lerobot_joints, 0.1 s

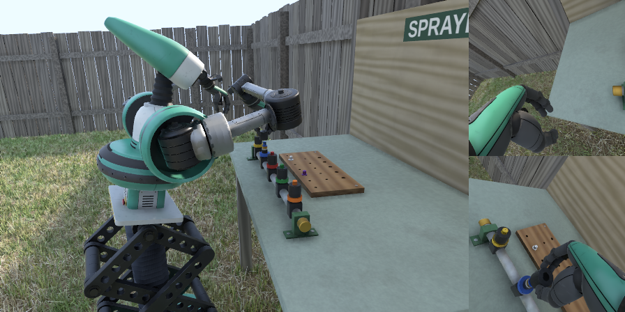R joints 114 9 -84 97 -114 88 -102, 492 121 179, 1 0 -100, 99 17 1, 28, tips 15 25 125, 24 67 126, 6 67 126, -10 42 56, -22 41 51. L joints 123 97 -86 113 75 -85 37, 459 475 214, 0 -1 -100, -92 -38 0, 30, tips 15 -24 124, 24 -69 126, 6 -69 126, -10 -40 66, -22 -39 60. Torso joints 179. Base. Camera -117 -974 485, 38 87 -31, 91 -41 -5
{"right_j1.pos": 113.6, "right_j2.pos": 8.8, "right_j3.pos": -84.4, "right_j4.pos": 96.8, "right_j5.pos": -114.5, "right_j6.pos": 88.3, "right_j7.pos": -101.9, "right_grip.pos": 29, "right_thumb_x.pos": 15.2, "right_thumb_y.pos": 24.5, "right_thumb_z.pos": 124.5, "right_index_x.pos": 23.5, "right_index_y.pos": 66.9, "right_index_z.pos": 125.8, "right_middle_x.pos": 5.8, "right_middle_y.pos": 67.2, "right_middle_z.pos": 125.5, "right_ring_x.pos": -10.5, "right_ring_y.pos": 42.2, "right_ring_z.pos": 56.3, "right_little_x.pos": -22.0, "right_little_y.pos": 41.3, "right_little_z.pos": 51.3, "left_j1.pos": 123.0, "left_j2.pos": 96.5, "left_j3.pos": -85.7, "left_j4.pos": 112.9, "left_j5.pos": 75.2, "left_j6.pos": -84.9, "left_j7.pos": 36.8, "left_grip.pos": 31, "left_thumb_x.pos": 14.7, "left_thumb_y.pos": -24.4, "left_thumb_z.pos": 124.2, "left_index_x.pos": 23.9, "left_index_y.pos": -69.3, "left_index_z.pos": 125.7, "left_middle_x.pos": 6.5, "left_middle_y.pos": -69.2, "left_middle_z.pos": 125.7, "left_ring_x.pos": -9.6, "left_ring_y.pos": -40.1, "left_ring_z.pos": 66.0, "left_little_x.pos": -21.5, "left_little_y.pos": -39.2, "left_little_z.pos": 59.5, "t1.pos": 179.4, "forward.pos": 0.0, "left.pos": 0.0, "turn_left.pos": 0.0}

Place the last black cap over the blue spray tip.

{"right_j1.pos": 113.5, "right_j2.pos": 8.8, "right_j3.pos": -84.5, "right_j4.pos": 96.7, "right_j5.pos": -114.5, "right_j6.pos": 88.3, "right_j7.pos": -101.9, "right_grip.pos": 13, "right_thumb_x.pos": 15.9, "right_thumb_y.pos": 36.1, "right_thumb_z.pos": 122.0, "right_index_x.pos": 23.1, "right_index_y.pos": 61.1, "right_index_z.pos": 124.0, "right_middle_x.pos": 6.1, "right_middle_y.pos": 61.8, "right_middle_z.pos": 123.7, "right_ring_x.pos": -10.7, "right_ring_y.pos": 42.4, "right_ring_z.pos": 56.2, "right_little_x.pos": -21.3, "right_little_y.pos": 40.5, "right_little_z.pos": 51.9, "left_j1.pos": 123.0, "left_j2.pos": 96.5, "left_j3.pos": -85.7, "left_j4.pos": 112.9, "left_j5.pos": 75.2, "left_j6.pos": -84.9, "left_j7.pos": 36.8, "left_grip.pos": 31, "left_thumb_x.pos": 14.9, "left_thumb_y.pos": -24.7, "left_thumb_z.pos": 124.2, "left_index_x.pos": 23.8, "left_index_y.pos": -69.4, "left_index_z.pos": 125.7, "left_middle_x.pos": 6.5, "left_middle_y.pos": -69.3, "left_middle_z.pos": 125.6, "left_ring_x.pos": -9.6, "left_ring_y.pos": -40.2, "left_ring_z.pos": 66.2, "left_little_x.pos": -21.4, "left_little_y.pos": -39.3, "left_little_z.pos": 59.6, "t1.pos": 179.5, "forward.pos": 0.0, "left.pos": 0.1, "turn_left.pos": 0.0}
